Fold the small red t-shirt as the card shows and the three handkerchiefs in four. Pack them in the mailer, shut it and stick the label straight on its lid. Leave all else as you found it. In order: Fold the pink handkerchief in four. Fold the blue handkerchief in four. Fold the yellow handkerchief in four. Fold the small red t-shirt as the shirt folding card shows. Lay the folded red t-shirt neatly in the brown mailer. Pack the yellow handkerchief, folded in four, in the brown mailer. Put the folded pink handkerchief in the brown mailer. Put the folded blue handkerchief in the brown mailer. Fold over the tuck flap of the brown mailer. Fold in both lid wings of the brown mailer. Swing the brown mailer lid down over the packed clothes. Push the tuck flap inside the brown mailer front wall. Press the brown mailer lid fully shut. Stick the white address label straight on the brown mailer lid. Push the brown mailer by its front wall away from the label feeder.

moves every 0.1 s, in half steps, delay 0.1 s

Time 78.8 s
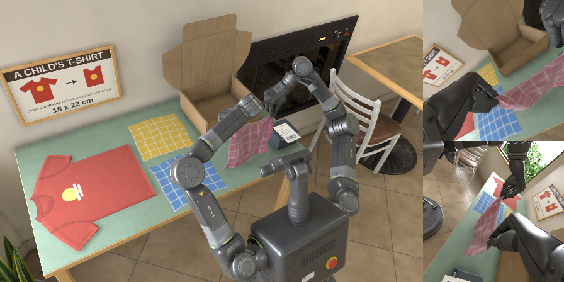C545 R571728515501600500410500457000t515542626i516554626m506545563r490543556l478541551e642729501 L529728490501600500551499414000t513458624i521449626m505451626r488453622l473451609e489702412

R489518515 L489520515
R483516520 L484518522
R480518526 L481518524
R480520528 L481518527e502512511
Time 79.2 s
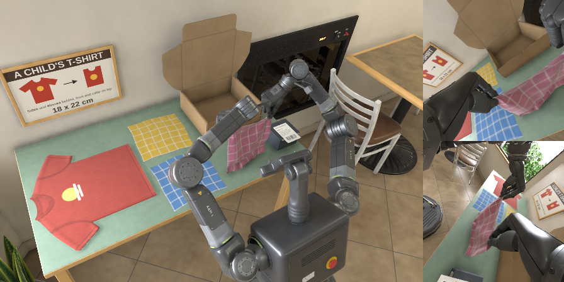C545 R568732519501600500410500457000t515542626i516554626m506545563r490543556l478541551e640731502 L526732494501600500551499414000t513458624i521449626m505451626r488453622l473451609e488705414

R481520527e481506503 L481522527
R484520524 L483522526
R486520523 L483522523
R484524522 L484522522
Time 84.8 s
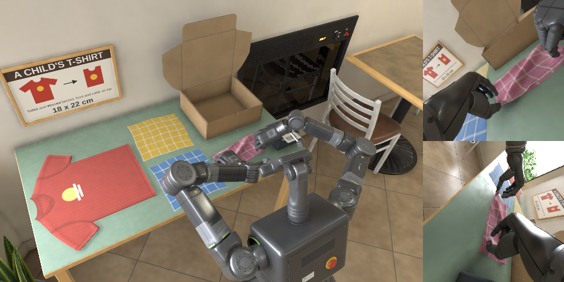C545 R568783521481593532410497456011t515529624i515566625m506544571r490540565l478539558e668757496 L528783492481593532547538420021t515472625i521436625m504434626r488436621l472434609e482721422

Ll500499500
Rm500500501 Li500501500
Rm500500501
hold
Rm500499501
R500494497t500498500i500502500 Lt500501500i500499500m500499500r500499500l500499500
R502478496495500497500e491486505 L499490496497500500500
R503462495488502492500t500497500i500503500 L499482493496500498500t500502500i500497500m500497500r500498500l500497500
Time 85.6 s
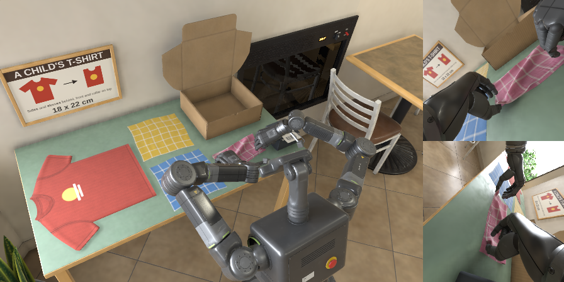C545 R568783521481593532410497456012t515528624i516566625m506543574r490541566l479539560e668756496 L528783492481593532547537420022t515472624i521435625m504435625r488434622l472433609e482721422

R503456495485508492500i499502500 L498476491495500497500i500498500r500498500e498486489
R506456495486514493500 L496476493493500495500t500502500i500497500m500498500r500497500l500497500e495484485
R509454495489520496500t500499500 L495474494493500495500r500498500
R510452494492526499500 L495474494492500497500i500499500
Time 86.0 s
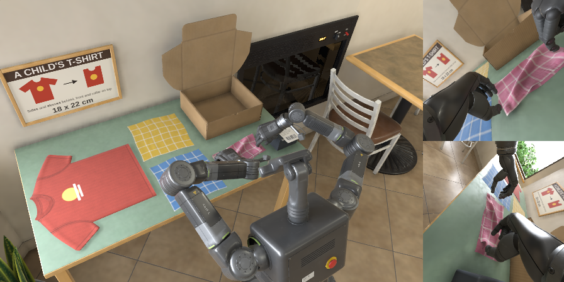C545 R569774520488597523407497463015t515526624i515568625m506543574r490541566l479539560e665752497 L528778491483595528548532419027t515474624i521432625m504432625r488432622l472429609e481718419

R513450494492532499500 L492472494490500495500
R516450497490534498500 L489470494489500494500t500501500m500499500
R517450498489534499500 L488470492489500494500
R517452498490534501500t500499500i500501500 L488472495489500494500
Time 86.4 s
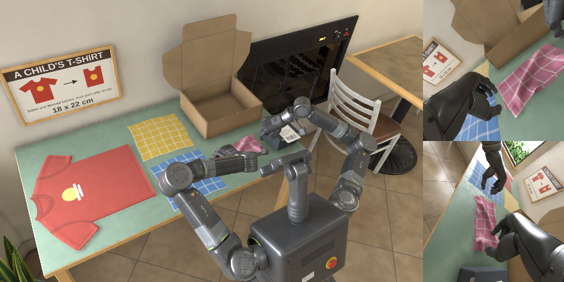C545 R573764520493598518401496485015t515525624i515568625m506543574r490541566l479539560e667748496 L526773490487597521549524417028t515475624i521431625m504432625r488431622l472429609e479716415

R521452500490536501500 L485472495488500492500
R521456500489536499500 L485472495488500492500t500501500i500499500r500499500e491492484
R521462503490536498500 L483476493489500494500l500499500e491492484
R522468504490534498500i500501500 L485478495490500495500e492496488
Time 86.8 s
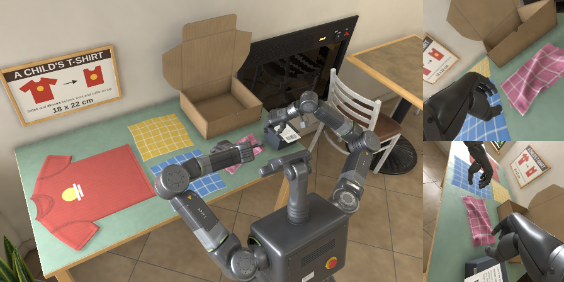C545 R577755520497599511401495512017t515525624i515569625m506543574r490541566l479539560e668744495 L523767489492599512550514415029t515475624i521431625m504431625r488430622l472429609e477714412

R524474506492532499500 L482480497491500492500e492498488
R522478507492530499500 L482480497491500492500m500499500e492498488
R521484506492526499500 L483482496490500495500e492504494
R520488504493524498500t500499500 L483484496492500497500e495504497
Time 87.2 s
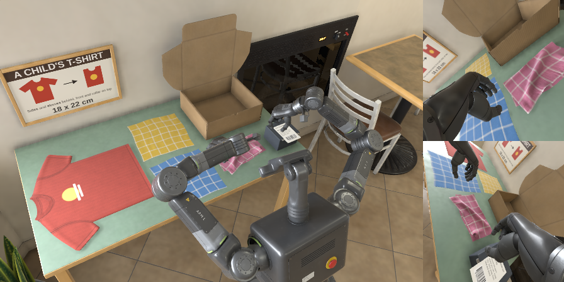C545 R582750522499600505406498535017t515525624i515570625m506543574r490541566l479539560e670742494 L520764488497600505551505414030t515476624i521431625m504431625r488430622l472428609e475714409

R518492506494522500500 L485490498495500497500
R514496504496518501500 L486490499495500497500
R508498501497510500500
hold
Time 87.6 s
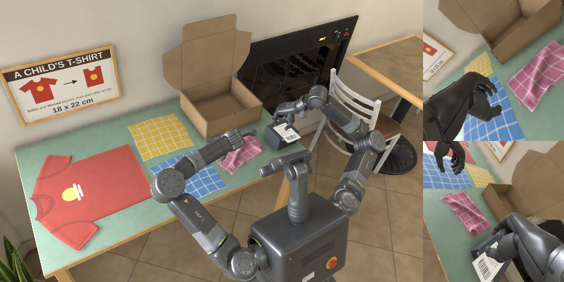C545 R586749523499600500413499549018t515524624i515570625m506543574r490541566l479539560e671742493 L517762488500600499551500414030t515476624i521431625m504430625r488430622l472428609e475714409

hold
L499498496
hold
Rt500496501i500506502m500500504r500499501
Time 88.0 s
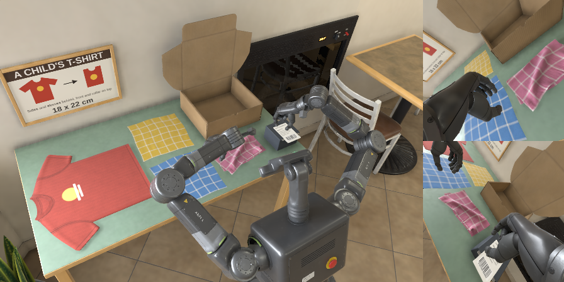C545 R586749523500600500413500549018t515524624i515570625m506543574r490541566l479539560e671742493 L517762488500600499551500414030t515476624i521431625m504430625r488430622l472428609e474714408

Rt500485502i500514502m499505523r499498514l501499504
Rt500475501i504528500m498528543r498510539l501501526
Rt501473499i504527498m497552543r495545553l497524546
Rt501480498i505518498m499551526r498567538l492559538
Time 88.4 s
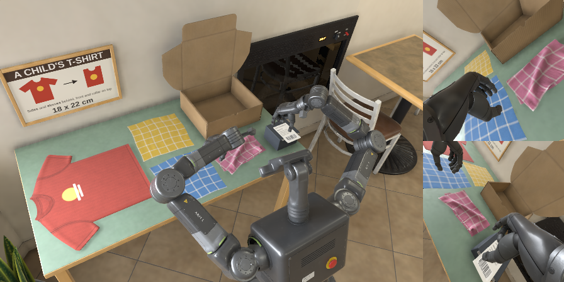C545 R586749523500600500413500549068t515500626i518597626m504569618r488551608l479541589e671742493 L517762488500600499551500414030t515476624i521431625m504430625r488430622l472428609e474714408

Rt500488497i503509498m500535507l492561515
Rm501517500r501521500l497536498
Rr500508499l500512495
Rm500503500r500504499l500506497
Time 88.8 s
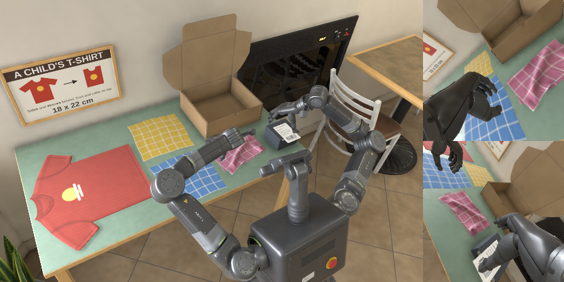C545 R586749523500600500413500549096t515488623i521605624m504605625r487603622l472599605e671742493 L517762488500600499551500414030t515476624i521431625m504430625r488430622l472428609e474714408

hold
hold
R492498499500502500500t500502501i500498501m500498500r500498500l500501500 L488496495500506500500
R486498502500506500500t500504501m500497500r500497500l500498501 L475496490500514500500
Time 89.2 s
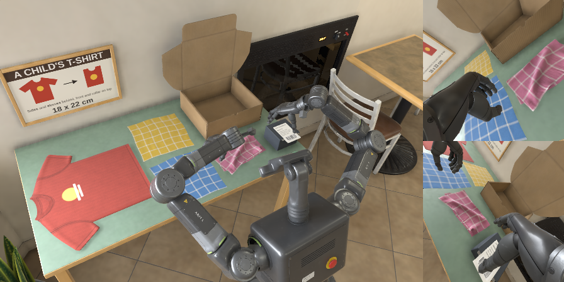C545 R586749523500600500413500550096t515488623i521605624m504606625r487606621l472604603e671742493 L516762488500600499549500413030t515476624i521431625m504430625r488430622l472428609e474715408

R480500501500508500500t500506502i500499500m500499500r500496500 L467496486502518499500
R480500501502508499500t500512502i500497501m500499500r500495500l500497502 L464496486502518499500
R479502503502508499500t500504500i500494500m500495500r500496500l500499501 L463494485500522500500
R479504503500508500500t500503500i500493501m500493500r500494500l501498501 L461492486500524500500
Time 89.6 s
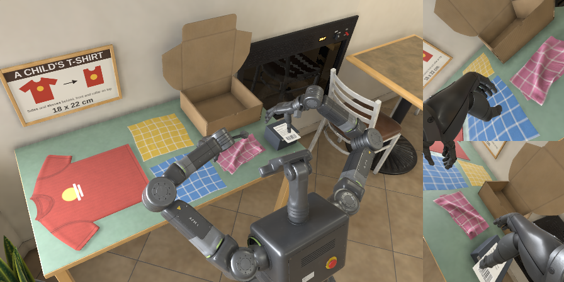C545 R581750524500600500416500555088t515499625i521600626m504603625r487600621l472601604e667741495 L509761485500600500536500407030t515476624i521431625m504430625r488430622l472428609e467719401

R477506504500508500500t500501499i500496500m500495500r500494500l501497502 L457494484500526500500
R477506504500510500500t500503500i500496500m500494500r500494500l500496502 L454494484500526500500
R474508504500512500500t500503500m500495500r500494500l500496502e482492507 L453494483502528499500e473524457
R476510505501512502500t500506500i500495500m500493500r500494500l500495502 L453494483503530500500m500501500e476522457
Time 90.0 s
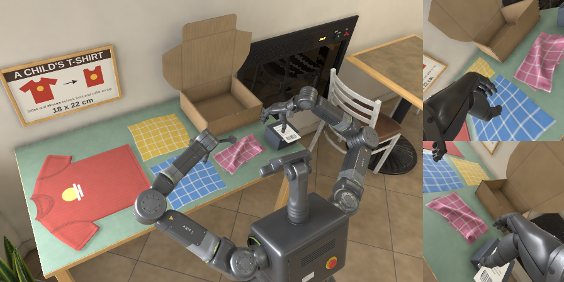C545 R576752526500600500421501561079t515500625i521594626m504595625r487593621l472596607e664740497 L499760482500600500517500401030t515476624i521431625m504430625r488430622l472428609e461724392

R476510505501512502500t500504500i500491500r500495500l500492503 L452494481501532502500
R477512507500512500500t500505500i500494500m500493500r500495500l500495502 L450494482500534500500
R480514507500512500500t500509500i500492500m500490500r500495500l500492501 L450496482500534500500
R480516507502512499500t500503500i500501500m500499500l500496500 L450498482500534500500t500499500i500501500r500501500l501501500
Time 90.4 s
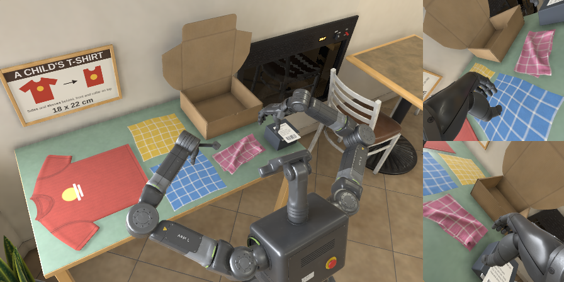C545 R571755527500600500426500568064t515507625i521585626m504586625r488586621l472588610e660740498 L489759479500600500493500400030t515476624i521431625m504431625r488430622l472428609e456730384

R482518507502512499500t500509500i500496500m500499500r500496500l500496500 L450498480500536500500
R482520507503510497500t500501500m500496500r500496500 L449498481500538500500
R481524509503510497500t500506500i500490500m500492500r500495500l500495500 L449498481500540500500
R482526510503510497500t500503500i500495500r500495500 L447498482500540500500
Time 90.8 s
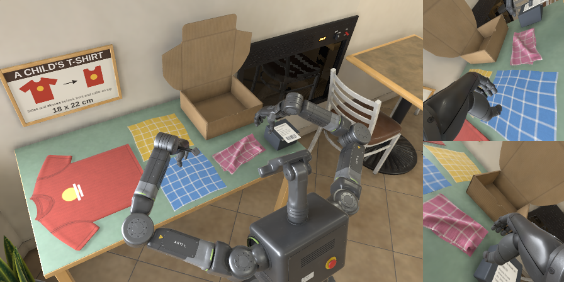C545 R567760530502600501432500573053t515513625i521580626m504581626r488581621l472583610e656740500 L478759475500600500466501406029t515475624i521431625m504431625r488431622l473429609e454736381

R485528510503510497500i500495500m500495500r500495500l500496500 L449498481501540502500e498508504
R487530509503510497500t500503500i500494500m500495500r500495500l500496500 L453498483501538502500
R490530506503508497500t500504500m500495500r500495500l500496500 L460496484501538502500
R491530505503508497500t500504500i500494500m500495500r500495500l500496500 L467498486498538501500
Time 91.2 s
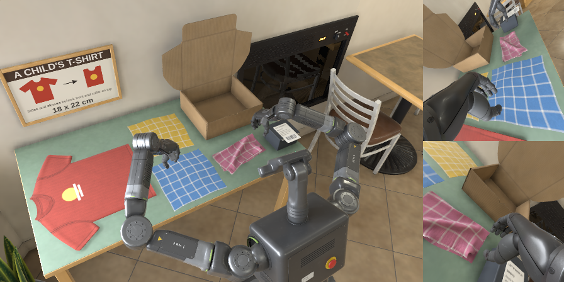C545 R564767532504600503437500578041t515517625i521573626m504574625r488575621l472577609e653742501 L467759472500600501440501420029t515475624i521431625m504431625r488431622l473429609e454738381

R493532504502508496500t500505500m500495500r500495500l500496500 L475498490498536501500
R495532504500508497500t500505500l500496500e490504504 L483498493500532500500
R498530501502506499500t500503499i500498499m500499499 L492498494500522500500
R500526500t500507498i500496499m500498499r500499500l500498500 L495498494498512501500
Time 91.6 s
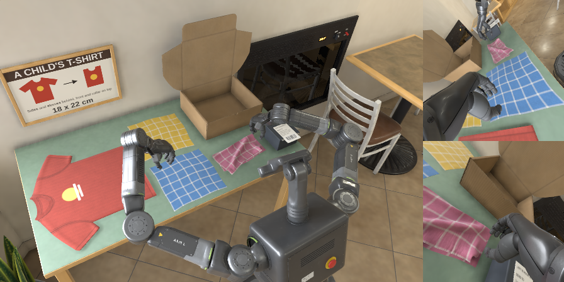C545 R563774533506600503442501581032t515523625i521569626m504570625r488570621l472572609e651743502 L463759470501600501424501435029t515475624i521431625m504431625r488431622l473429609e455739386

R502528499t500502500i501500500m500499500 L498498494498508501500
R501528502t500503500i500499500 L497498497501506502500
R501526502t500508499i500496499m500498500 L499498498500506500500
R503524500t500499500i500501500m499500500 L500498497500506500500
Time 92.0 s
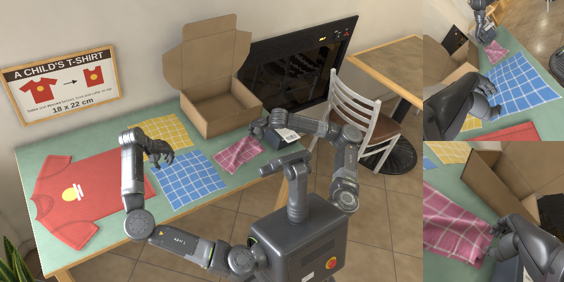C545 R563780533506600504442501581024t515528624i521566625m504568625r488569621l472571609e652746502 L462759470500600500420500439029t515475624i521431625m504431625r488431622l473429609e455739388

R503522500m500501500 L500498497500504500500
R502518499m500501500 L500498497500504500500
R502510499
hold
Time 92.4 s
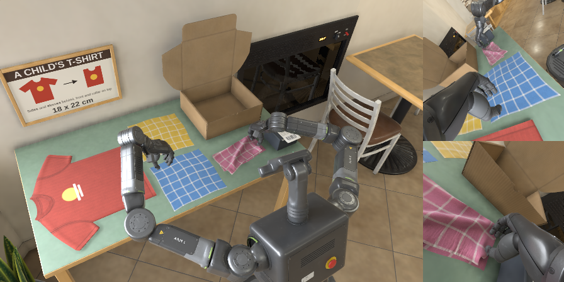C545 R563785534506600504442501581029t515525624i521568625m504569625r488569621l472571609e653748502 L462759470500600500419500442029t515475624i521431625m504431625r488431622l473429609e455739388

hold
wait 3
L504498499
hold
hold
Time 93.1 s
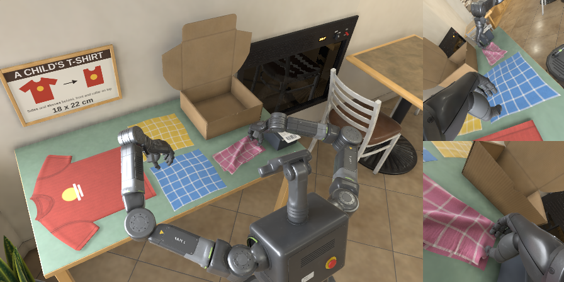C545 R563785534506600504442501581029t515525624i521568625m504569625r488569621l472571609e653748502 L462759470500600500419500442029t515475624i521431625m504431625r488431622l473429609e455739388

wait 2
R502502499
R502504499
R502504499
R502502499
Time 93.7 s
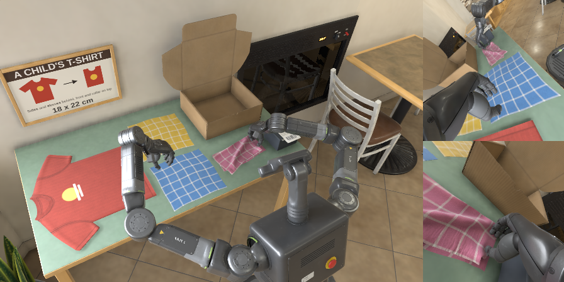C545 R563786534506600504442501581029t515525624i521568625m504569625r488569621l472571609e653748502 L462760470500600500419500442029t515475624i521431625m504431625r488431622l473429609e455739388

R503502497
R503504497
R502504499
hold
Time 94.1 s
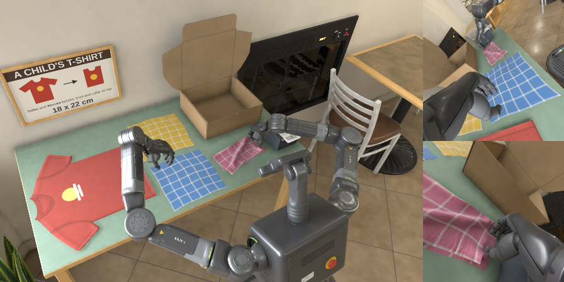C545 R563786534506600504442500582029t515525624i521568625m504569625r488569621l472571609e653749502 L462759470500600500419500442029t515475624i521431625m504431625r488431622l473429609e455739388

R502504499
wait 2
Rt500505500i500496500m500496500r500496500l501495500
hold
Ri500496500m500495500r500495500l500495500
Rt500504500i500496500m500495500r500495500l500495500
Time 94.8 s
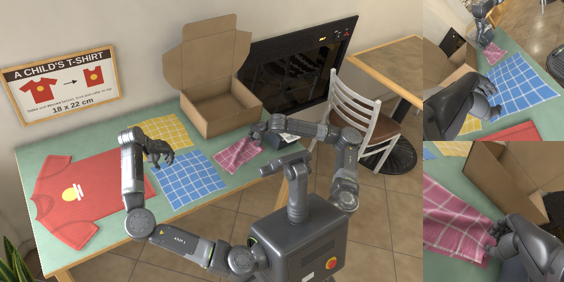C545 R563786534506600504442500582021t515529624i521565625m504565625r488565621l473566609e653749502 L462760470500600500419500442029t515475624i521431625m504431625r488431622l473429609e455739388

Ri500496500m500495500l500495500
Rt500503500i500496500m500495500r500495500l500494500
Rt500504500i500496500m500495500r500495500l500494500
Rt500504500i500496500m500495500r500495500l500494500
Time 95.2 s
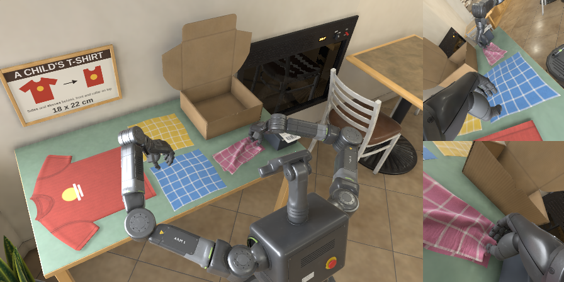C545 R563786534506600504442500582013t515532624i521560625m504558625r488559621l472559610e653749502 L462760470500600500419500442029t515475624i521431625m504431625r488431622l473429609e455739388

Rt500504500i500496500m500495500r500495500l500494500
Rt500505500i500496500m500495500r500495500l500494500
Rt500505500i500496500m500495500r500495500l500494500
Rt501505500i500496500m500495500r500495500
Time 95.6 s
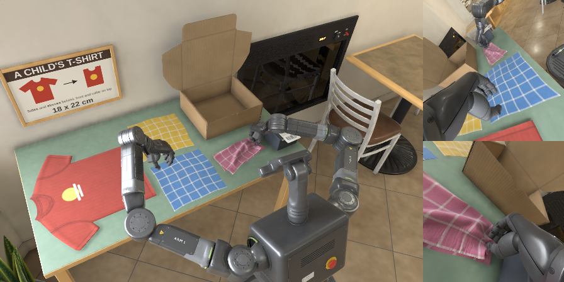C545 R563786534506600504442500582004t514535625i521555625m504553626r488553622l472552610e653749502 L462759470500600500419500442029t515475624i521431625m504431625r488431622l473429609e455739388

R502504499t501507500i500495500m500494500r500495500
R502504499t501503499i500494499r500496500
Ri500493499m500496499r500497500l501499500
Rt501511497i500495498
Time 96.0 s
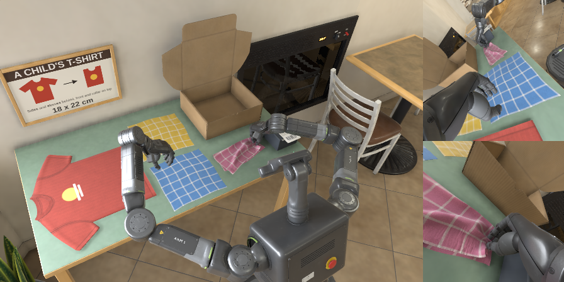C545 R563786534506600504442500582001t514534625i521552626m504549626r488548622l472549610e653749502 L462760470500600500419500442029t515475624i521431625m504431625r488431622l473429609e455739388

Rt503523493i499491496m501495497
Rt504532488i498486494m501492496 L502496499
Rt505534485i498484493m501490494
R502504499
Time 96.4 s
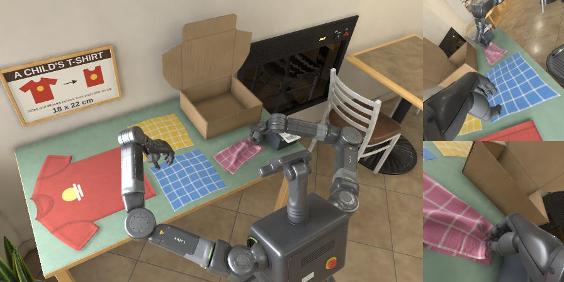C545 R563786534506600504442500581000t514537625i521553626m503550627r488547622l473549610e653749502 L462759470500600500419500442029t515475624i521431625m504431625r488431622l473429609e455739388

hold
hold
Rt504533485
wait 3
R500488497
R498476494
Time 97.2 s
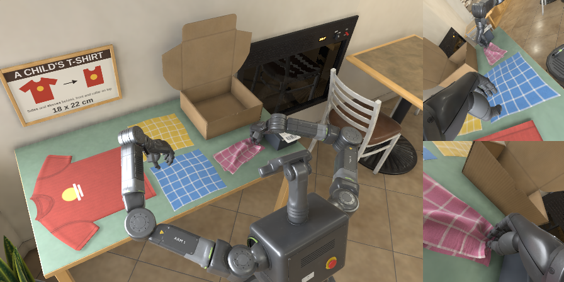C545 R563786534506600504442501582000t515538625i523552626m502550626r488547622l473549610e653748502 L462759470500600500419500442029t515475624i521431625m504431625r488431622l473429609e455739389

R495466491502498499500
R492460488502498496500
R488456486502500496500
R484454485502500496500
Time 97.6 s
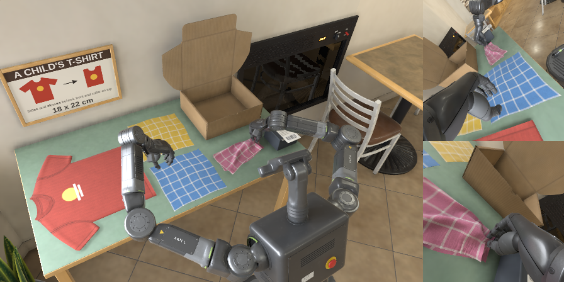C545 R562779532508600504441501581000t515538625i523552626m502550626r488547622l473549610e649745503 L462759470500600500419500442029t515475624i521431625m504431625r488431622l473429609e455739388

R479454481503498495500
R473456475505498493500
R468460469505498493500
R464464468503498492500e449468502
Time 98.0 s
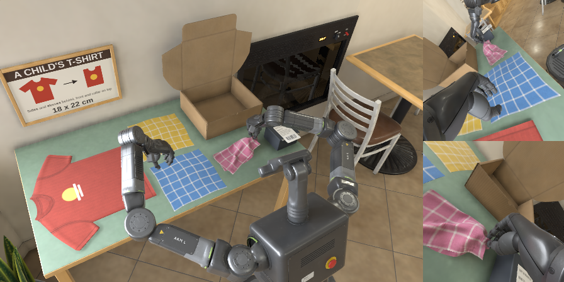C545 R557770528512599507441502581000t515538625i523552626m502550626r488547622l473549610e641740504 L462759470500600500419500442029t515475624i521431625m504431625r488431622l473429609e455739388

R464472471503498492500e450472501
R464478471505498493500e452476499
R467484471503498495500
R469488474503498495500
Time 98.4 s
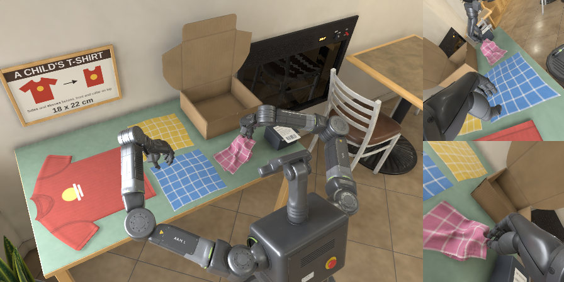C545 R549764522518598510440503580000t515538625i523552626m502550626r488547622l473549610e631734504 L462760470500600500419500442029t515475624i521431625m504431625r488431622l473429609e455739388

R471492475503498495500
R477494480
R488496489502500499500
hold
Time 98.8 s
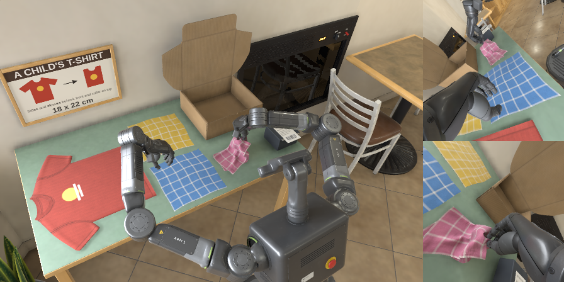C545 R543763517521597512439503579000t515538625i523552626m502550626r488547622l473549610e625732503 L462759470500600500419500442029t515475624i521431625m504431625r488431622l473429609e455739388

R502498499
hold
hold
hold
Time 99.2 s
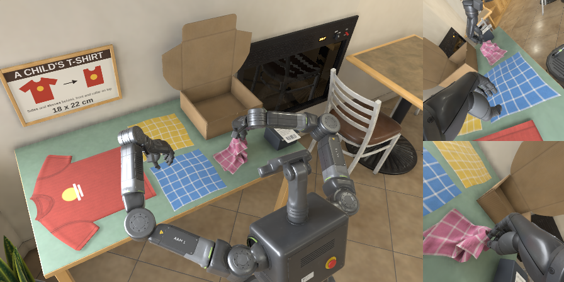C545 R543763517521597512439503579000t515538625i523552626m502550626r488547622l473549610e625732503 L462759470500600500419500442029t515475624i521431625m504431625r488431622l473429609e455739388

R504498499
R506500500
hold
hold
hold
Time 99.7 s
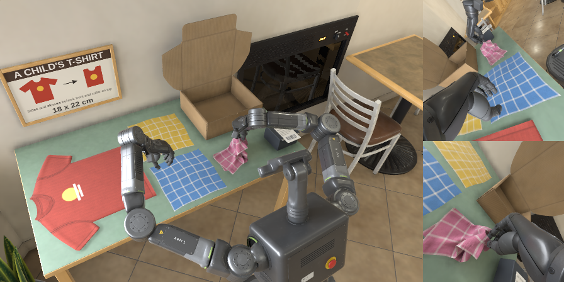C545 R543763517521597512439503579000t515538625i523552626m502550626r488547622l473549610e625732503 L462759470500600500419500442029t515475624i521431625m504431625r488431622l473429609e455739388

R511498506498500501500
R522498513
R529500518498502504500
R530504519498502507500
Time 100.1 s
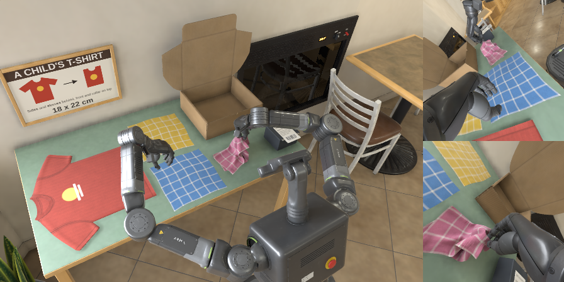C545 R546763520520597511439503580000t515538625i523552626m502550626r488547622l473549610e629733503 L462759470500600500419500442029t515475624i521431625m504431625r488431622l473429609e455739388

R532508522
R535510525498500504500
R535512525497502505500e538510498
R535514525495502507500
